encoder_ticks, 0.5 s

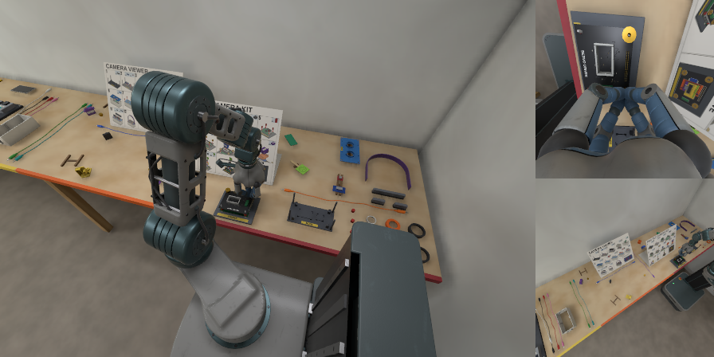R joints 31 69 14 130 0 36 31, 155 -375 71, 0 -1 -100, -65 -76 0, 0, tips 0 -9 157, 9 0 157, 0 9 157, -9 0 157. Torso joints 585. Base. Head -74 50. Camera -40 91 752, 17 -62 -77, -96 -27 0
2395,2833,2204,3532,2046,2453,2406,0,0,-9,157,9,0,157,0,9,157,-9,0,157,585,0,0,2048,1201,2621

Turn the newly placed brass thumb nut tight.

2358,2876,2237,3506,2046,2452,3081,0,0,20,137,-32,0,122,0,-32,123,32,0,122,584,0,0,2048,1202,2621
